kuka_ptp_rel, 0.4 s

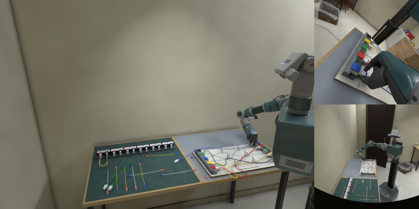R joints 58 87 -88 76 117 -99 -152, 260 -513 39, -9 6 -99, -71 69 11, 3, tips 15 35 124, 17 60 126, 7 45 62, -10 43 56, -22 42 50. Torso joints 695. Base. Camera 89 929 745, 55 -78 -29, -82 -57 -2

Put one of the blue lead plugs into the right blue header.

PTP_REL {A1 0.38, A2 1.41, A3 0.87, A4 5.48, A5 -1.69, A6 4.45, A7 2.10}
GRIP(7.6)
SET_thumb({thumb_x -1.7, thumb_y -6.5, thumb_z 1.1})
SET_index({index_x -1.4, index_y 6.9, index_z 0.9})
SET_base({forward -0.3, left -0.3, turn_left -0.11})
